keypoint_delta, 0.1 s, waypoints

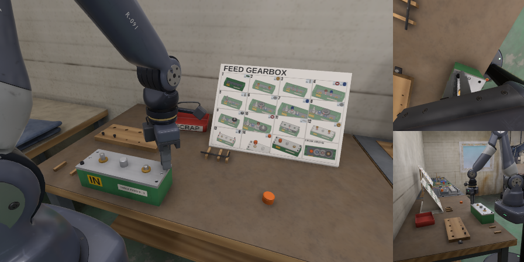R -70 313 403, 0 100 0, 36 0 -93, 9. Base. Camera 394, 1 48 88, 100 -2 0

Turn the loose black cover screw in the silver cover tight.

R499499500508501494494501508 B500500500
